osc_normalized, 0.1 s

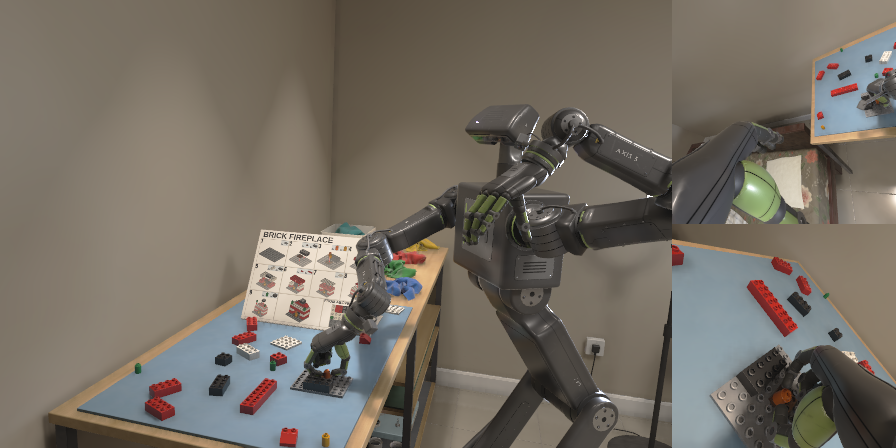R 521 96 824, 1 -4 -100, 99 -17 2, 11, tips 18 28 106, 21 63 107, 6 45 63, -10 43 56, -22 41 51. L 276 403 1228, 0 0 -100, -100 0 0, 96, tips 15 12 123, 21 -106 124, 4 -106 125, -13 -107 122, -28 -104 102. Base. Camera 782 1256 1410, -23 -96 -18, -97 23 3

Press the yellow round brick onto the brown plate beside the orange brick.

[0.000, 0.001, 0.027, 0.000, 0.000, 0.000, 0.77, 0.000, 0.000, 0.000, 0.000, 0.000, 0.000, 0.000, 0.002, 0.006, 0.000, -0.001, 0.007, 0.000, -0.001, 0.010, 0.000, 0.000, 0.000, 0.000, 0.000, 0.000, -1.00, 0.000, 0.000, 0.000, 0.000, 0.000, 0.000, 0.000, 0.000, 0.000, 0.000, 0.000, 0.000, 0.000, 0.000, 0.000, 0.000, 0.000, 0.000]
